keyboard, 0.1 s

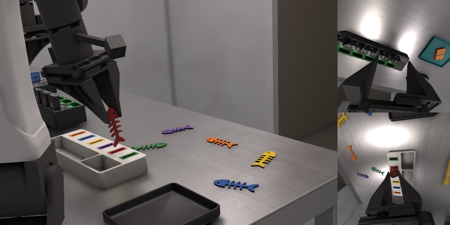R -104 191 655, 17 98 10, -68 19 -71, 21. L -384 170 1037, -3 100 2, -75 -4 66, 75. Camera 292, -2 29 96, 100 8 0

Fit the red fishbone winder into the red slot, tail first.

R> a2 w3 i1 e1 l1 x1
